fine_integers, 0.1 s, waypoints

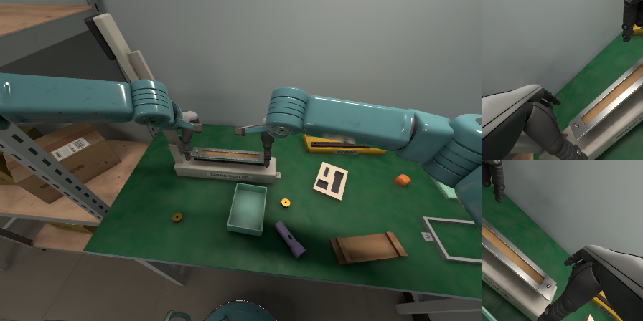R 549 -53 129, 0 0 -100, 100 -5 0, 72, tips 15 -12 123, 15 105 124, 6 44 74. L 562 171 129, 0 0 -100, -100 5 0, 71, tips 16 12 123, 15 -105 124, 6 -44 74. Base. Camera 157 4 513, 66 3 -75, 5 -100 0
54868,-5336,12917,22806,21588,-4,7176,1481,-1235,12289,1544,10532,12386,627,4351,7422,56152,17106,12879,21631,-22763,7,7132,1565,1194,12263,1490,-10527,12365,644,-4350,7430,0,0,0

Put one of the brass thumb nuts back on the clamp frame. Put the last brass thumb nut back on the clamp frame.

54574,-5452,12917,22712,21688,-4,6192,1481,-135,12489,1443,9932,12586,629,4325,7408,55747,17186,12879,21673,-22701,-15,5833,1465,-106,12463,1490,-9327,12565,645,-4398,7400,29,26,-7
